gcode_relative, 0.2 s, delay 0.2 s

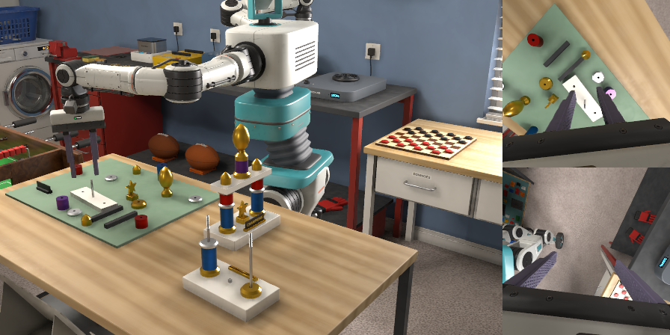R 138 -506 1093, 0 0 -100, 0 -100 0, 128. L 322 587 983, 0 0 -100, 72 69 0, 46. Base. Camera -684 1619 1506, 42 -84 -35, -90 -44 -1

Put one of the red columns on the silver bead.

T2 G91 G1 X35.2 Y-31.2 Z-7.1
